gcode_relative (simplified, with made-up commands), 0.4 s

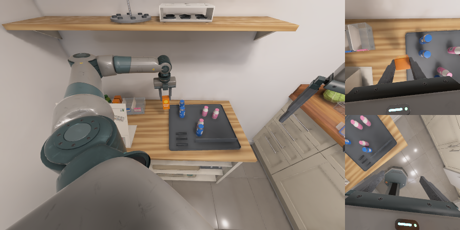R 515 -86 456, 0 0 -100, 0 -100 0, 128. L 522 539 209, 11 14 -98, 79 -61 0, 47. Base. Head 45 47. Camera 112 59 718, 48 48 -73, 71 -71 0

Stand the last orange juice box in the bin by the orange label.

T2 G91 G1 X-58.4 Y77.9 Z-1.7 A0.0 B0.1 C-0.6 S37.4
